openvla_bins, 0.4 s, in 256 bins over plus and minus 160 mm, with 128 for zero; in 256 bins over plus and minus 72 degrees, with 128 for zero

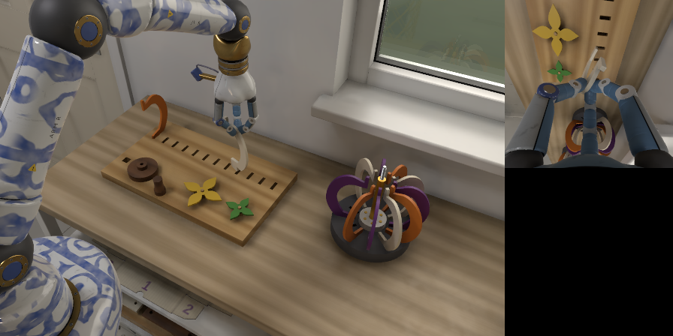R -34 -88 1025, 2 74 67, 84 -38 39, 1, tips 0 -11 146, 5 5 145, -5 6 144. Base. Camera 816, -2 -73 -68

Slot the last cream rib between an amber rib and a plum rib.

180 158 91 130 177 174 25 128 128 128 128 128 128 128 128 128 128 128 128
